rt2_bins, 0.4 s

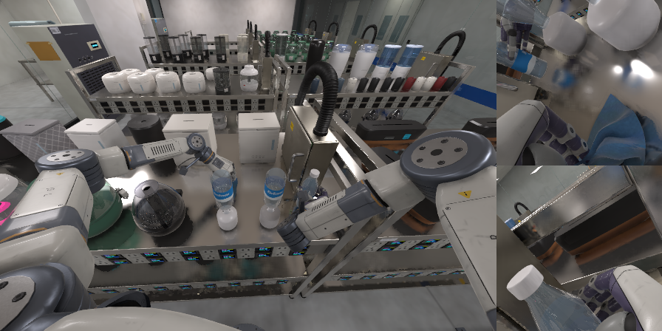R 576 -76 104, 91 28 -31, 29 -96 0, 49, tips 15 14 125, 21 78 125, 4 78 126, -13 75 121, -27 74 109. L 578 261 38, 30 -6 -95, 21 98 0, 0, tips 13 -38 124, 21 -53 126, 2 -53 126, -13 -48 122, -28 -49 109. Head 17 42. Camera 130 25 586, 71 22 -67, 30 -96 0

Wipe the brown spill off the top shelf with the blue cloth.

0 128 128 128 128 128 128 165 128 128 128 128 128 128 128 128 128 128 128 128 128 128 128 120 174 174 129 133 135 255 128 128 128 128 128 128 128 128 128 128 128 128 128 128 128 128 128
